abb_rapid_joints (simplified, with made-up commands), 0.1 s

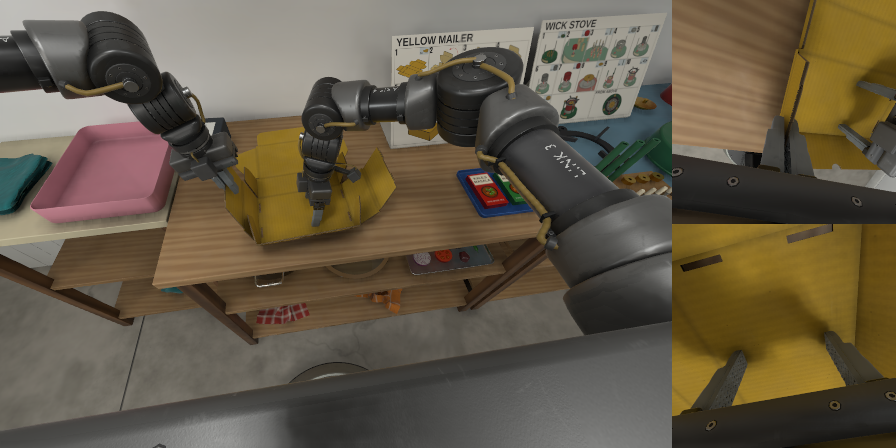R joints 90 3 -108 73 -64 9 67, 563 -11 16, -1 17 -98, -100 -8 0, 86. L joints 106 27 -111 97 -63 16 -13, 552 163 130, 2 -20 -98, 8 -98 20, 3. Torso joints 684. Base. Head -8 55. Camera 118 -10 569, 57 -8 -82, -14 -99 0
T_ROB_R: MoveAbsJ [90.2,3.4,-107.8,73.3,-63.8,9.3,66.9], v10, fine, tool0;
T_ROB_R: g_MoveTo 85.8;
T_ROB_L: MoveAbsJ [106.5,27.0,-111.1,97.0,-63.4,16.1,-13.4], v10, fine, tool0;
T_ROB_L: g_MoveTo 2.6;
Set_torso [684.0];
Set_base [0.0,0.0,0.0];
Set_head [-8.1,55.0];

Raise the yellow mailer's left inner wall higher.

T_ROB_R: MoveAbsJ [88.8,3.1,-108.5,72.2,-62.7,8.7,66.1], v60, fine, tool0;
T_ROB_R: g_MoveTo 86.0;
T_ROB_L: MoveAbsJ [106.0,29.5,-112.1,96.8,-63.0,15.9,-16.0], v150, fine, tool0;
T_ROB_L: g_MoveTo 4.7;
Set_torso [683.2];
